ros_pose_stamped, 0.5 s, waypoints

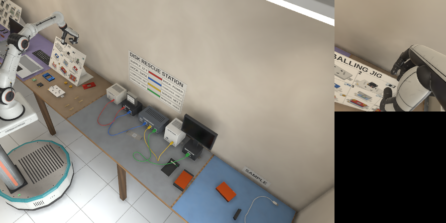R 724 345 294, -26 3 -97, 97 1 -26, 24, tips 24 35 155, 24 98 157, 9 62 105, -14 57 94, -31 55 84. Base. Camera -63 -1500 1550, 53 43 -73, 71 -70 11
pose: {position: {x: 0.7237, y: 0.3449, z: 0.2939}, orientation: {x: -0.701, y: -0.701, z: 0.079, w: 0.104}}
gripper: {position: 0.0239}
thumb: {thumb_x: 0.0235, thumb_y: 0.0347, thumb_z: 0.1548}
index: {index_x: 0.0240, index_y: 0.0981, index_z: 0.1566}
middle: {middle_x: 0.0086, middle_y: 0.0616, middle_z: 0.1052}
ring: {ring_x: -0.0138, ring_y: 0.0569, ring_z: 0.0936}
little: {little_x: -0.0306, little_y: 0.0555, little_z: 0.0843}
base: {forward: 0.0000, left: 0.0000, turn_left: 0.000}

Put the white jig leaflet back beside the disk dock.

pose: {position: {x: 0.7282, y: 0.3566, z: 0.2915}, orientation: {x: -0.703, y: -0.701, z: 0.083, w: 0.090}}
gripper: {position: 0.0240}
thumb: {thumb_x: 0.0237, thumb_y: 0.0352, thumb_z: 0.1553}
index: {index_x: 0.0239, index_y: 0.0984, index_z: 0.1565}
middle: {middle_x: 0.0085, middle_y: 0.0617, middle_z: 0.1048}
ring: {ring_x: -0.0138, ring_y: 0.0568, ring_z: 0.0936}
little: {little_x: -0.0304, little_y: 0.0555, little_z: 0.0844}
